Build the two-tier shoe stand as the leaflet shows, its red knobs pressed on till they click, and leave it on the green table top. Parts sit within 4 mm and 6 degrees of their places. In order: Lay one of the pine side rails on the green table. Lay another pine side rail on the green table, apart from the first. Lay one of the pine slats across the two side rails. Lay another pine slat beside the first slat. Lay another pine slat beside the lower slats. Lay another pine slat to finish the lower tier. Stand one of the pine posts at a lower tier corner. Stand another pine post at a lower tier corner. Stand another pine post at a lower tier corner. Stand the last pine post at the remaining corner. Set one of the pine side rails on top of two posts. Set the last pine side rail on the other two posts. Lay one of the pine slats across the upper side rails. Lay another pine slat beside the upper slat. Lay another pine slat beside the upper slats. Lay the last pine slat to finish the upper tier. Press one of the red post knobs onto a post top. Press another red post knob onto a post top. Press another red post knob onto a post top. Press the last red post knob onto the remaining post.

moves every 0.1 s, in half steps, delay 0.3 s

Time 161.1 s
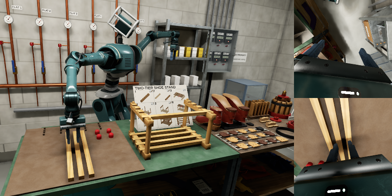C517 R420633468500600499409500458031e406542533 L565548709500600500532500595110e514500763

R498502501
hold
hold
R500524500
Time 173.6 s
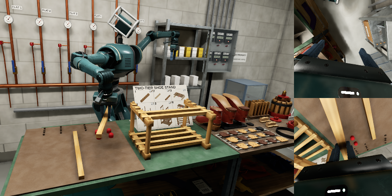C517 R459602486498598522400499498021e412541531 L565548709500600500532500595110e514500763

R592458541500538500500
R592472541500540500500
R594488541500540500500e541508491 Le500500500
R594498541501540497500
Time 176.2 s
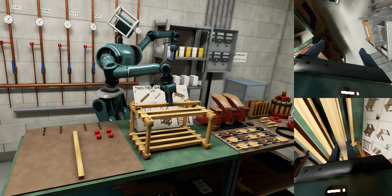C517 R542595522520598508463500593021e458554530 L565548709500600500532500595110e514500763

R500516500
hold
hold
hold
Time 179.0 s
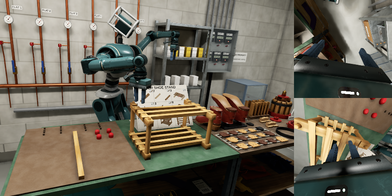C517 R496588503503600504417500556034e426546527 L565548709500600500532500595110e514500763

R410556458491464503500
R412564457491464503500
R415568459490466501500
R415568461490466501500e461484521
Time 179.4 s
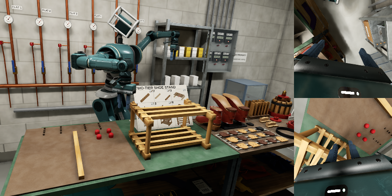C517 R476596494499600498405500531034e411541531 L565548709500600500532500595110e514500763

R415568461490466501500e466490520
R417568460489466499500
R417568460489466499500
R417566460489468499500
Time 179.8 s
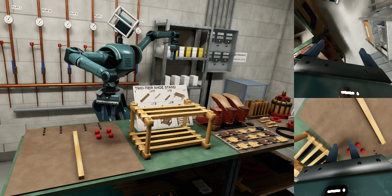C517 R458609485499600491400500507034e401536536 L565548709500600500532500595110e514500763

R420564461489468499500
R427558465491470499500
R440548471493474498500
R458534480495482497500
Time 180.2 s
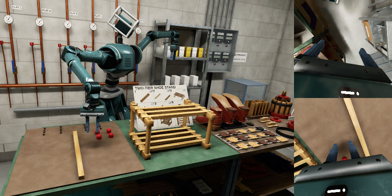C517 R440623477502599484402499482034e397535538 L565548709500600500532500595110e514500763

R475522487496488499500
R487512494
hold
R498502501
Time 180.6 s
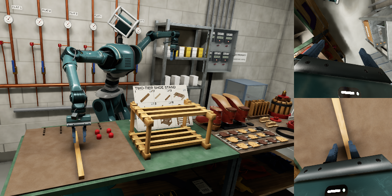C517 R428633471507598480406499466034e397537538 L565548709500600500532500595110e514500763

hold
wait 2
R502524499
R502546499
R502552499
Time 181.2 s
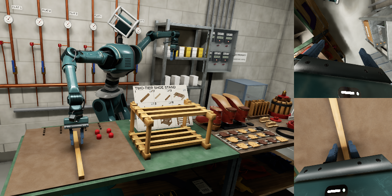C517 R425635470507597479407499463034e398537538 L565548709500600500532500595110e514500763

R499542498
R497524499
R500508500
hold
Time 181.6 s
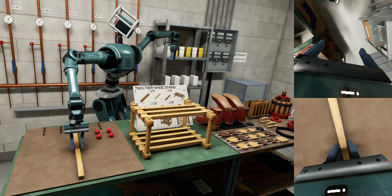C517 R426643470507598479407499463034e402540535 L565548709500600500532500595110e514500763

R500500500500500500466
hold
hold
hold
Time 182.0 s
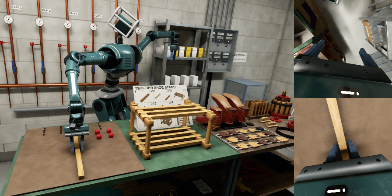C517 R426646470507597479407499463034e404542534 L565548709500600500532500595110e514500763

hold
hold
R506472504500496500500
R514440510500494500500e461478521
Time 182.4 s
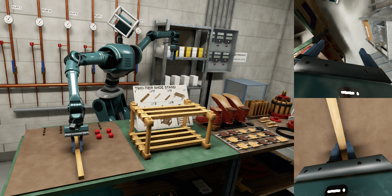C517 R425646470507597479407499463021e404542534 L565548709500600500532500595110e514500763

R530416520500488500500
R547410529499482498500
R557410532500476500500
R559410533500476500500
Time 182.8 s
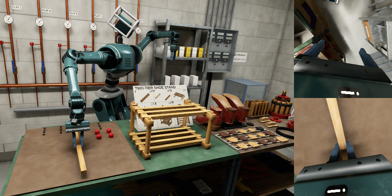C517 R427638471508597479408499460021e400539536 L565548709500600500532500595110e514499763

R559412533502476499500
R557410534502476499500e480490517
R558412536500476500500
R560412535500476500500
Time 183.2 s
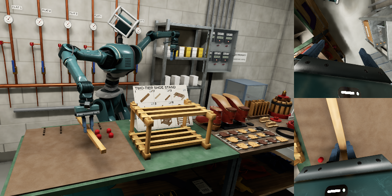C517 R439619478511597480416499446021e393533542 L565548709500600500532500595110e514499763

R563414536500476500500
R565418537502474499500
R573428541502470499500
R580438545502468499500
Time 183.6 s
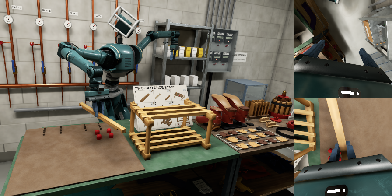C517 R451600485514597483427499432021e390530544 L565548709500600500532500595110e514499763

R587452551499466498500
R592466554499464498500
R594480555500462500500
R594492555500462500500
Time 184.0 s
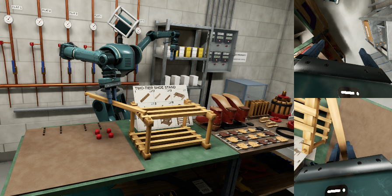C517 R467586494518598487443499418021e393531542 L565548709500600500532500595110e514499763

R594500555500462500500
R594502555500462500500
R594502555500462500500
R594502555502462499500
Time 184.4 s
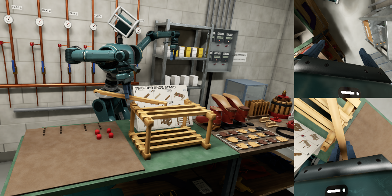C517 R486582506521598492468499405021e403536535 L565548709500600500532500595110e514499763

R594502555501462497500
R594502555499462498500e590532485
R594502555500462500500
R592502556500462500500
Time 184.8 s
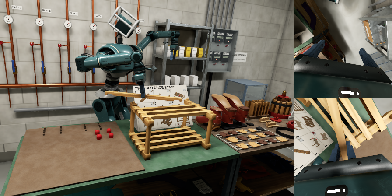C517 R506583517522598499495500400021e419544528 L565548709500600500532500595110e514499763

R587506553500464500500
R578512546499468498500
R557526534499478498500
R534542520500486500500
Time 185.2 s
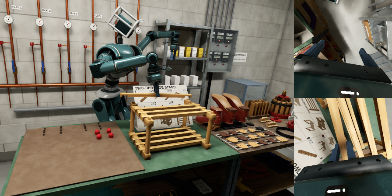C517 R526584529521598505522500403021e440551527 L565548709500600500532500595110e514500763

R516546510
R505536503
R500522500499500498500
R498510501
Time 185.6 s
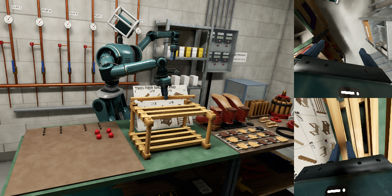C517 R536590535520598508537500407021e452555528 L565548709500600500532500595110e514500763

R500504500
hold
hold
hold
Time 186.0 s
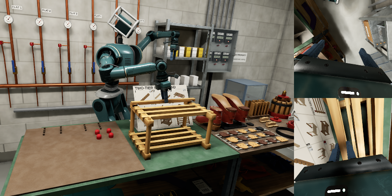C517 R536595535521598508537500407021e452556529 L565548709500600500532500595110e514500763

R500510500
R500522500
R500530500
R500526500
R500516500
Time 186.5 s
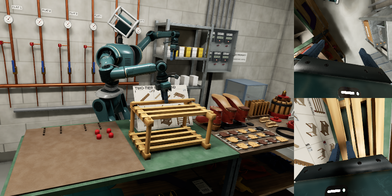C517 R537596535521598508537500407021e452557529 L565548709500600500532500595110e514500763

hold
hold
hold
R500500500
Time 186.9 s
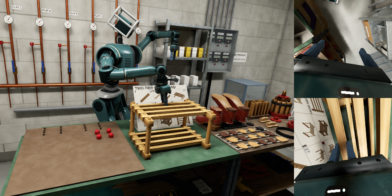C517 R537600535521597508537500407021e451558529 L565548709500600500532500595110e514500763

hold
hold
hold
R500500500500500500513
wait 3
R500490500
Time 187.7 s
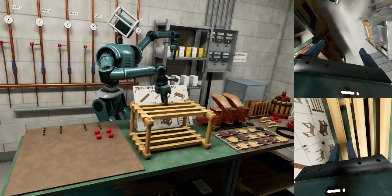C517 R537600535521597508537500407028e451558529 L565548709500600500532500595110e514500763

R497466499
R486444496500500500506
R456442489503500497500
R427454482504500492500
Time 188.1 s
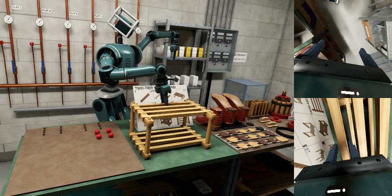C517 R537599535521597508537500407034e451558529 L565548709500600500532500595110e514500763

R406472476503500491500
R399482476503500491500
R399488476505500490500
R399488476505500490500
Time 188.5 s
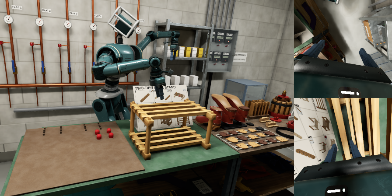C517 R526588533524597509537500407040e443553527 L565548709500600500533500595110e514500763

R399490475505500490500
R399496475505500490500
R399504475505500490500e402446554
R401516476505498490500e415460555
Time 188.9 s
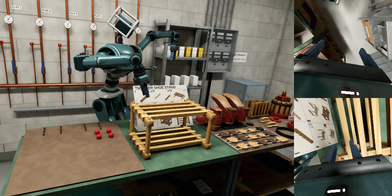C517 R505585528532594512537499407040e417543529 L565548709500600500532500595110e514500763

R410536475506498492500
R422560480504500494500
R440580484503500495500
R454592488501500496500
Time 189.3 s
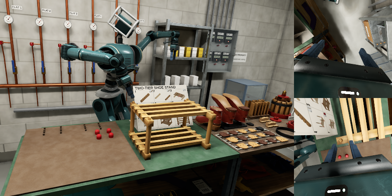C517 R484587522539591515537500407040e395532540 L565548709500600500532500595110e514499763

R458598489501500496500
R460598488
R461598490501500497500
R463592491501500497500
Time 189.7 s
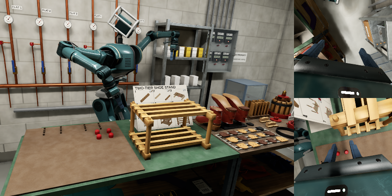C517 R472604519542589517537500407040e388529546 L565548709500600500532500595110e514499763

R467582490501500496500e507530489
R472568492
R479548494
R489530497500500500500
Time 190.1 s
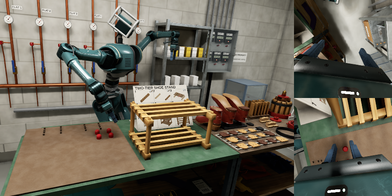C517 R465621518544588518537501407040e389532544 L565548709500600500532500595110e514499763

R495516497
R497508499
R498502501
hold
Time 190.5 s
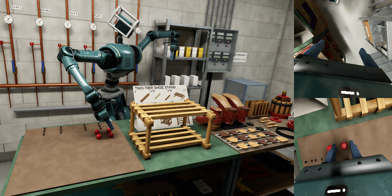C517 R460633516546587518538500407040e391536542 L565548709500600500532500595110e514500763

hold
R501518502
R501536502
R502544499
R502542499
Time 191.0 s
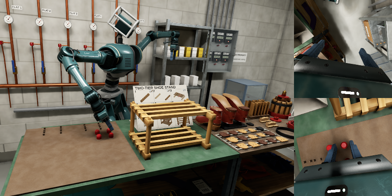C517 R460633516546587518538500407040e391537542 L565548709500600500532500595110e514500763

R500536500
R500528500
R500516500
hold
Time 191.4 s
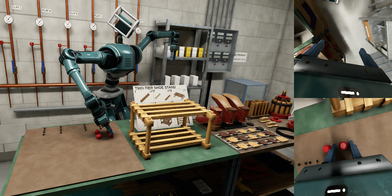C517 R460641516546587519538500407040e395540539 L565548709500600500532500595110e514500763

hold
R500500500500500500460
hold
hold
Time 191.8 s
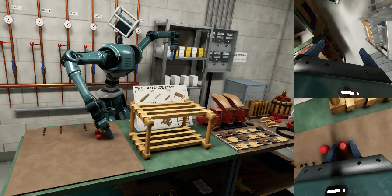C517 R460645517546587519538500407040e397541538 L565548709500600500532500595110e514500763

hold
hold
hold
R500472500
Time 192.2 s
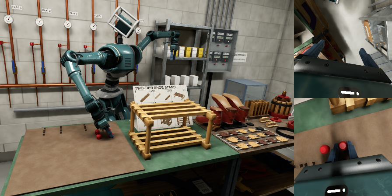C517 R460645517546587519538500407028e397541538 L565548709500600500532500595110e514500763

R500442500
R498418501
R499406503e459470535
R498400501
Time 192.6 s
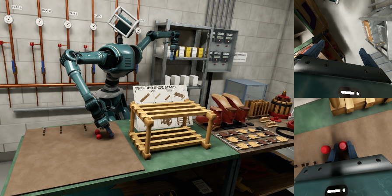C517 R460642516546587518538500407027e396541539 L565548709500600500532500595110e514500763

R500398500
R501398502
R501398502
R500400500
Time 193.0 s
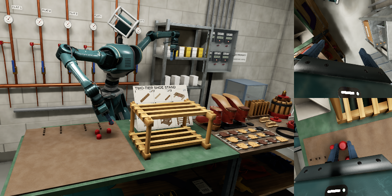C517 R460622517545587518537500407027e388534545 L565548709500600500532500595110e514500763

R500404500e479486526
R500414500
R500426500
R500444500
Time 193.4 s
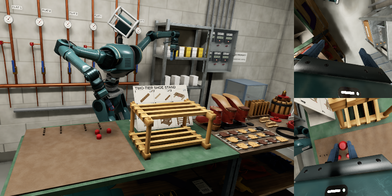C517 R460601517545587518537500407027e382527552 L565548709500600500532500595110e514500763

R502460499
R500480500
R500494500
hold
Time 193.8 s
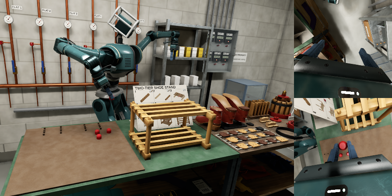C517 R460587517545587518537500407027e380525555 L565548709500600500532500595110e514500763

hold
B502502500
B509508500
B519517500
B528525501
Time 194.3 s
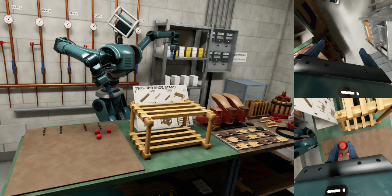C517 R460585517546587518537500407027e380524556 L565548709500600500532500595110e514500763

B533530501
B534531501
B532529500
B526524500
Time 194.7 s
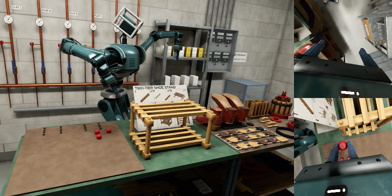C517 R471585521546587519538500407027e388524559 L576548713500600500532500595110e522500767

B518516500
B508507500
hold
hold
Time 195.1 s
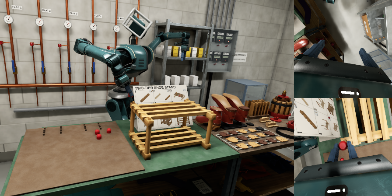C517 R486585527545587518538500407027e405524566 L590548720500600500532500595110e539500774

hold
hold
hold
hold
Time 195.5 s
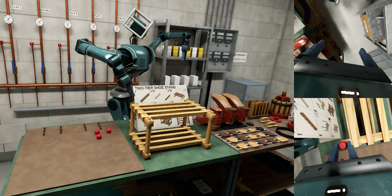C517 R487585528546587519538500407027e407524567 L592548720500600500532500595110e541500775

R529496492500508500500
R561492488500516500500
R593492482500524500500
R608496477500528500500
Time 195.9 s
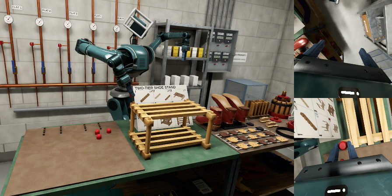C517 R488585528546587518537500407027e407524567 L592548721500600500532500595110e541500775

R614498475499532498500
R616500474499532498500
R616500474499532498500
R616500474500532500500
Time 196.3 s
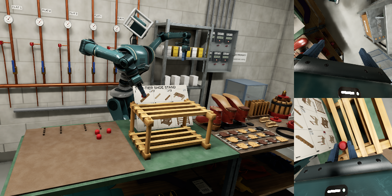C517 R508584524548587510521500402027e416524558 L592548721500600500532500595110e541500775

R614498475500532500500
R614498475499532498500
R614498475497532499500
R616498474497532499500e625586477
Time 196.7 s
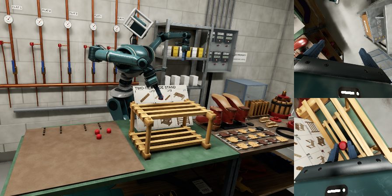C517 R532584519549587499498500400027e432532546 L592548721500600500532500595110e541500775

R615498472498532501500
R615496472498532501500
R614498475498532501500
R614498475497532499500
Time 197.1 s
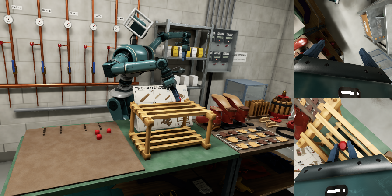C517 R555584513548587488475500403027e455551539 L592548721500600500532500595110e541500775

R612498476497532499500
R610500476498530501500
R596508479498526501500
R575518484498520501500
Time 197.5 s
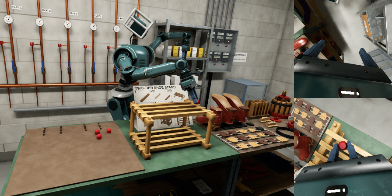C517 R579584508544587478454500411027e483558541 L592548721500600500532500595110e541500775

R542526488497512499500
R518528492497506499500
R504522492
R501512497
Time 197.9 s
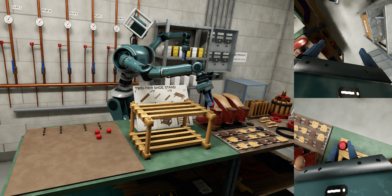C517 R597587505539587471440500420027e508554551 L592548721500600500532500595110e541499775

hold
hold
hold
hold
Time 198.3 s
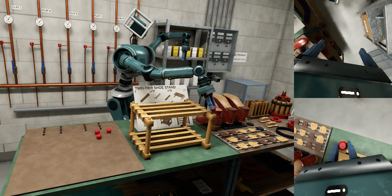C517 R598591504539587469438500421027e510555553 L592548721500600500532500595110e541500775

hold
R499498498
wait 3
R500508500
R498518501
R497522499
